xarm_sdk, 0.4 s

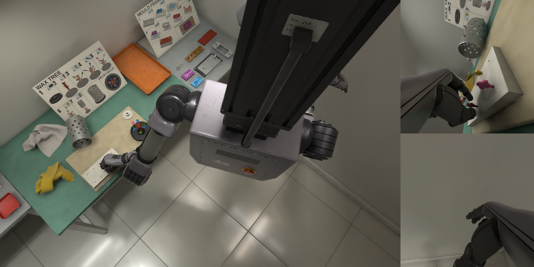R 584 -423 273, 6 -1 -100, 56 -83 4, 96, tips 15 -12 123, 26 105 124, 5 106 125, -16 106 122, -40 102 103. L -99 591 45, -62 38 -68, -18 -92 -35, 6, tips 15 -32 124, 22 -61 126, 5 -44 74, -11 -40 66, -27 -37 59. Base. Camera -347 65 1432, 39 7 -92, 27 -96 4
right.set_servo_cartesian([583.9, -423.3, 273.0, 177.5, -2.6, 34.0])
right.set_gripper_position(850)
right.move_thumb(15.0, -12.0, 123.1)
right.move_index(25.9, 105.4, 124.4)
right.move_middle(5.0, 106.3, 125.3)
right.move_ring(-16.1, 106.2, 121.7)
right.move_little(-39.7, 102.0, 103.2)
left.set_servo_cartesian([-99.4, 590.9, 45.4, -153.1, 39.8, 6.9])
left.set_gripper_position(49)
left.move_thumb(14.9, -32.0, 124.5)
left.move_index(21.7, -61.4, 125.9)
left.move_middle(5.0, -43.6, 74.2)
left.move_ring(-11.3, -40.1, 65.6)
left.move_little(-27.0, -37.4, 59.2)
base.move(0.0, 0.0, 0.0)

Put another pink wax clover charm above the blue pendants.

right.set_servo_cartesian([584.0, -423.3, 273.1, 177.5, -2.6, 34.1])
left.set_servo_cartesian([-99.3, 590.9, 45.6, -153.1, 39.7, 7.0])
left.set_gripper_position(0)
left.move_thumb(14.9, -38.9, 124.5)
left.move_index(20.5, -52.3, 126.1)
left.move_middle(5.0, -43.8, 74.1)
left.move_ring(-11.4, -40.1, 65.7)
left.move_little(-27.2, -37.5, 58.7)
